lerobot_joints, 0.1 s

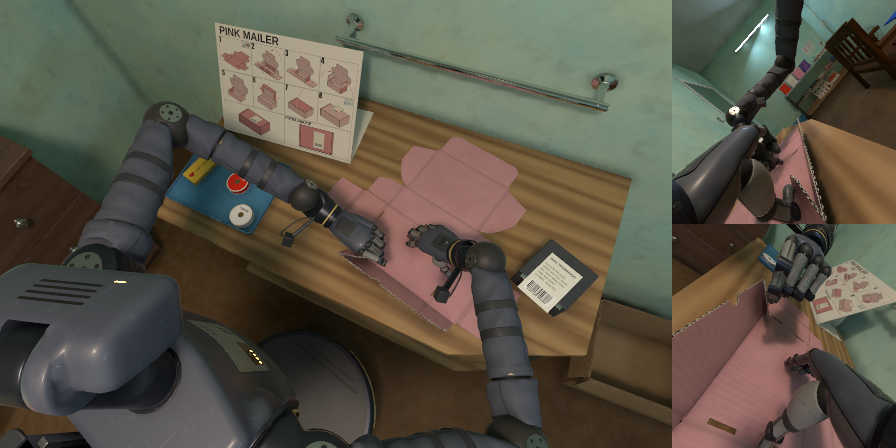R joints 51 42 -62 90 90 -59 -52, 533 -130 13, 8 4 -100, 11 99 5, 96, tips 15 -16 120, 21 106 124, 4 107 125, -13 107 122, -28 104 102. L joints 89 34 -123 106 28 14 34, 439 -39 66, 14 -51 -85, 10 86 -50, 30, tips 16 -16 107, 16 -78 107, 6 -43 74, -10 -40 66, -21 -39 60. Torso joints 627. Base. Camera 202 -248 945, 26 35 -90, 61 -78 -12
{"right_j1.pos": 51.3, "right_j2.pos": 42.2, "right_j3.pos": -62.3, "right_j4.pos": 89.7, "right_j5.pos": 89.8, "right_j6.pos": -58.8, "right_j7.pos": -51.9, "right_grip.pos": 100, "right_thumb_x.pos": 14.8, "right_thumb_y.pos": -15.9, "right_thumb_z.pos": 119.9, "right_index_x.pos": 21.1, "right_index_y.pos": 105.8, "right_index_z.pos": 124.2, "right_middle_x.pos": 4.0, "right_middle_y.pos": 106.7, "right_middle_z.pos": 125.3, "right_ring_x.pos": -12.5, "right_ring_y.pos": 106.7, "right_ring_z.pos": 121.6, "right_little_x.pos": -28.1, "right_little_y.pos": 104.4, "right_little_z.pos": 102.2, "left_j1.pos": 88.6, "left_j2.pos": 34.1, "left_j3.pos": -123.0, "left_j4.pos": 105.6, "left_j5.pos": 28.1, "left_j6.pos": 14.0, "left_j7.pos": 34.4, "left_grip.pos": 31, "left_thumb_x.pos": 16.0, "left_thumb_y.pos": -15.7, "left_thumb_z.pos": 107.0, "left_index_x.pos": 15.9, "left_index_y.pos": -78.2, "left_index_z.pos": 107.4, "left_middle_x.pos": 6.0, "left_middle_y.pos": -43.3, "left_middle_z.pos": 74.5, "left_ring_x.pos": -9.7, "left_ring_y.pos": -40.1, "left_ring_z.pos": 66.1, "left_little_x.pos": -21.5, "left_little_y.pos": -39.3, "left_little_z.pos": 59.6, "t1.pos": 627.4, "forward.pos": 0.0, "left.pos": 0.0, "turn_left.pos": 0.0}

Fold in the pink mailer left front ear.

{"right_j1.pos": 51.5, "right_j2.pos": 41.2, "right_j3.pos": -63.8, "right_j4.pos": 88.2, "right_j5.pos": 88.8, "right_j6.pos": -60.3, "right_j7.pos": -52.0, "right_grip.pos": 96, "right_thumb_x.pos": 15.0, "right_thumb_y.pos": -15.9, "right_thumb_z.pos": 120.4, "right_index_x.pos": 21.1, "right_index_y.pos": 105.6, "right_index_z.pos": 124.3, "right_middle_x.pos": 8.0, "right_middle_y.pos": 95.8, "right_middle_z.pos": 128.1, "right_ring_x.pos": -12.6, "right_ring_y.pos": 106.7, "right_ring_z.pos": 121.6, "right_little_x.pos": -28.2, "right_little_y.pos": 104.3, "right_little_z.pos": 102.2, "left_j1.pos": 89.9, "left_j2.pos": 34.1, "left_j3.pos": -124.1, "left_j4.pos": 104.6, "left_j5.pos": 28.1, "left_j6.pos": 15.7, "left_j7.pos": 35.4, "left_grip.pos": 31, "left_thumb_x.pos": 16.4, "left_thumb_y.pos": -15.6, "left_thumb_z.pos": 106.6, "left_index_x.pos": 15.6, "left_index_y.pos": -78.2, "left_index_z.pos": 107.4, "left_middle_x.pos": 6.0, "left_middle_y.pos": -43.3, "left_middle_z.pos": 74.6, "left_ring_x.pos": -9.7, "left_ring_y.pos": -40.2, "left_ring_z.pos": 65.7, "left_little_x.pos": -21.2, "left_little_y.pos": -39.4, "left_little_z.pos": 59.3, "t1.pos": 626.6, "forward.pos": 0.0, "left.pos": 0.0, "turn_left.pos": 0.0}
